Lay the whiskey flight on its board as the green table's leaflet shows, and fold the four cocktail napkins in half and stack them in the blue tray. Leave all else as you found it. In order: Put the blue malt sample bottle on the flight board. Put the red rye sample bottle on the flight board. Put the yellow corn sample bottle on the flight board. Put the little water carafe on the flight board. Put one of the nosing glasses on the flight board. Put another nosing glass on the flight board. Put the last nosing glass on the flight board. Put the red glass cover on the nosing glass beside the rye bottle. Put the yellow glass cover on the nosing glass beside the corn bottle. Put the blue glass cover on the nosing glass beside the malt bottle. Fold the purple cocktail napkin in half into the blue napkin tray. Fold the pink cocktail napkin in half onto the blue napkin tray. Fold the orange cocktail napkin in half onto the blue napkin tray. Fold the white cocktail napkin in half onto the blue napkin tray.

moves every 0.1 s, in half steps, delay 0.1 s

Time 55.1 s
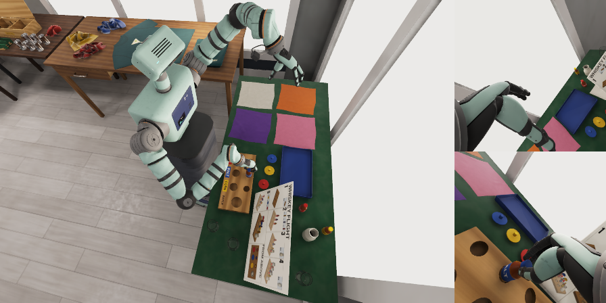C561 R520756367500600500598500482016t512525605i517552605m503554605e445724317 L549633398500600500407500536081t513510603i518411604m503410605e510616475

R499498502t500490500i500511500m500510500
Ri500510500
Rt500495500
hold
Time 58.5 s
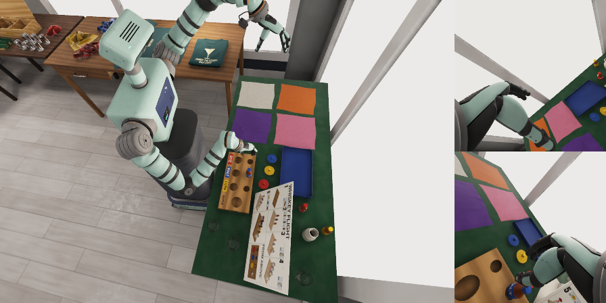C561 R517740385500600500599500513036t512515605i517563605m503564605e445722331 L535617424500600500400500506081t513510603i518411604m503410605e474601484

B483472569
B482470572
B482469575
B481468578
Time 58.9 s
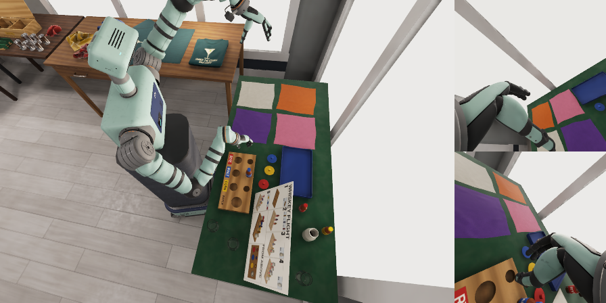C561 R511740397500600500594500535036t512515605i517563605m503564605e453722328 L520617439500600500401500484081t513510603i518411604m503410605e447601484

B481468580
B480467581
B480466582
B480466583
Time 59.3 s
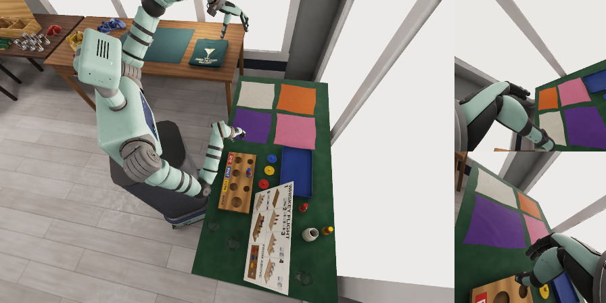C561 R503740408500600500584500554036t512515605i517563605m503564605e460722328 L503617450500600500407500463081t513510603i518411604m503410605e426601479

B480466583
B480466582
B481466581
B481467580
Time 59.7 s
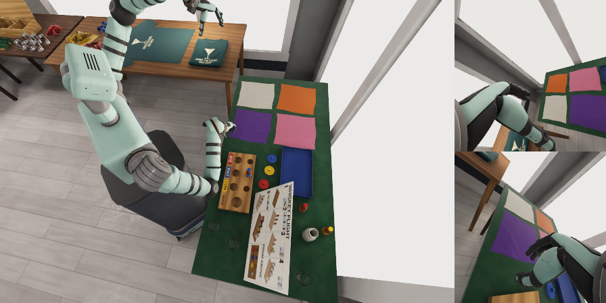C561 R489740418500600500565500576036t512515605i517563605m503564605e473722330 L477617459500600500422500438081t513510603i518411604m503410605e392601462

B481468579
B482469577
B482470574
B482471570
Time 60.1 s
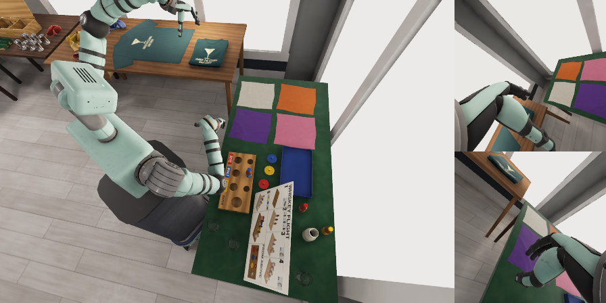C561 R476740423500600500545500589036t512515605i517563605m503564605e481722334 L455617460500600500439500421081t513510603i518411604m503410605e371601443

L499498497 B483473567
B485474563
B486476559
B487478554
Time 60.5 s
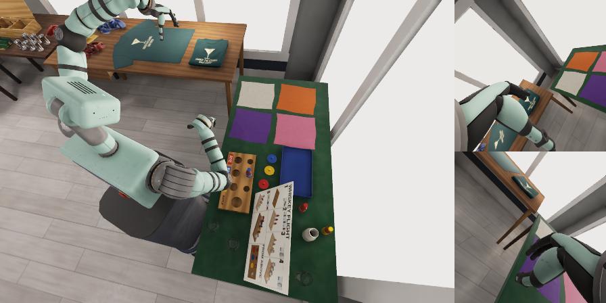C561 R466740425500600500529500596036t512515605i517563605m503564605e486722337 L438617457500600500454500411081t513510603i518411604m503410605e360601429

B487480549
B489483544
B490485538
B492487532
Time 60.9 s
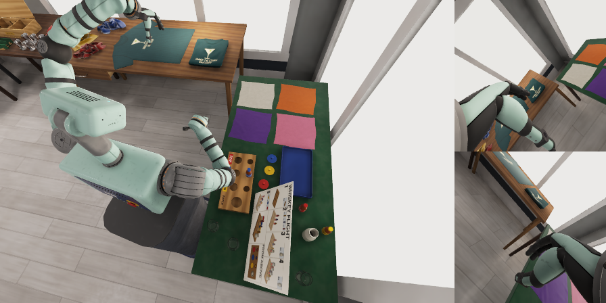C561 R457740425500600500513500599036t512515605i517563605m503564605e490722342 L424617453500600500469500405081t513510603i518411604m503410605e350601409

B493489527
B495492521
B496495514
B498497508
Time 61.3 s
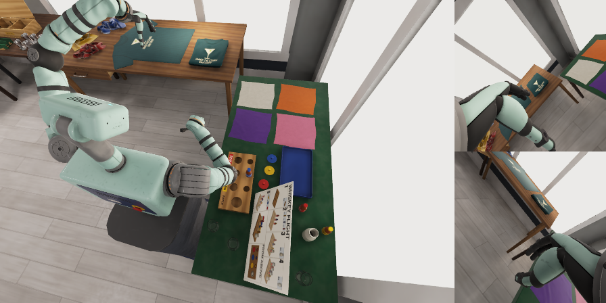C561 R453740425500600500506500600036t512515605i517563605m503564605e492722345 L419617450500600500475500403081t513510603i518411604m503410605e348601402

hold
hold
hold
hold
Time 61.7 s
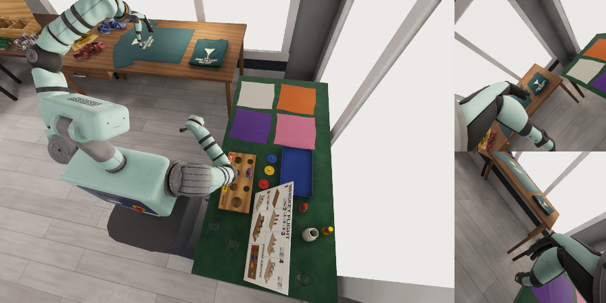C561 R452740425500600500506500600036t512515605i517563605m503564605e492722345 L418617450500600500475500403081t513510603i518411604m503410605e348601401

hold
hold
R500496500
R502494505505498498500
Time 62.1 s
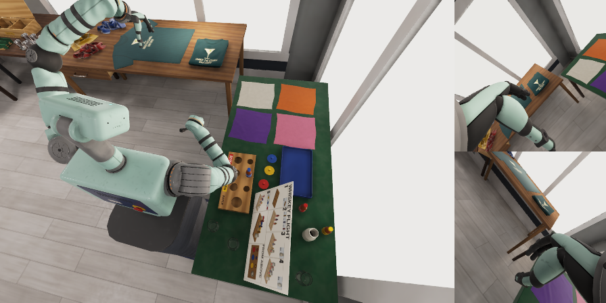C561 R452740425500600500506500600036t512515605i517563605m503564605e492722345 L418617450500600500475500403081t513510603i518411604m503410605e347601401

R503492514510496496500
R503488523514492493500
R506484531520488489500
R510480539528486486500
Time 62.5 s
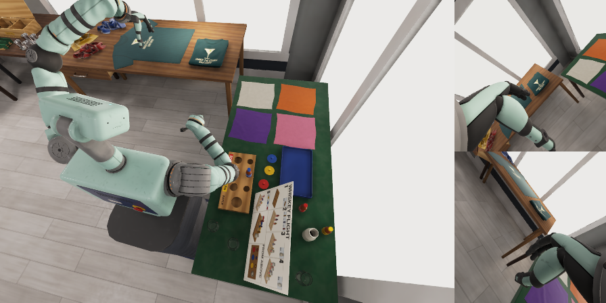C561 R453738431505599511499489599036t512515605i517563605m503564605e495719347 L418617450500600500475500403081t513510603i518411604m503410605e347601401

R511472546534482482500
R511464550538476477500
R511458552542468472500
R509452551545462465500
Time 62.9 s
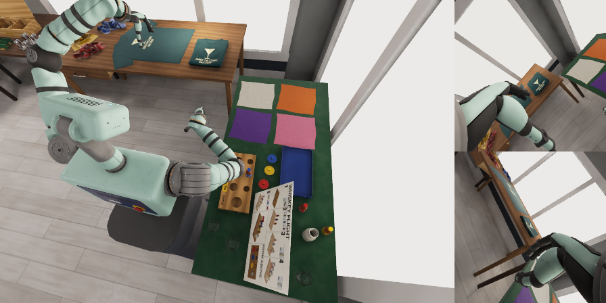C561 R456731443517590541477463590036t512515605i517564605m503564605e503713350 L418617450500600500475500403081t513510603i518411604m503410605e347601401

R505448550548456459500
R500446541550450454500
R494448530551444446500
R493456517548438438500
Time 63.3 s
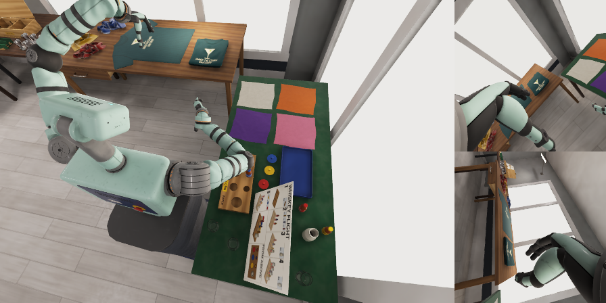C561 R456719454522559577433452556036t512515605i517564605m503564605e514702354 L418617450500600500475500403081t513510603i518411604m503410605e347601401

R493470501544432432500
R500488485539426428500
R511510468530424424500
R530530454523424421500
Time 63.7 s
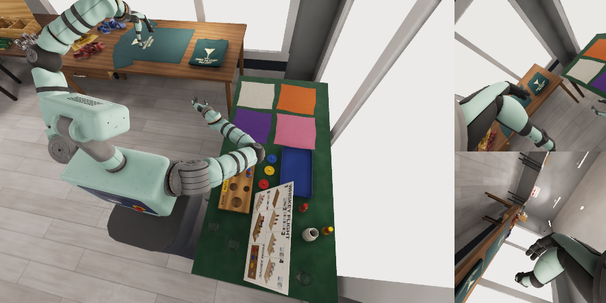C561 R456716452496527596400491498036t512515605i517564605m503564605e525688355 L418617450500600500475500403081t513510603i518411604m503410605e347601401

R555546441513424419500e540426493
R584556429502426418500e535426489
R617560419490432420500e532424485
R642552410480438424500e529424484
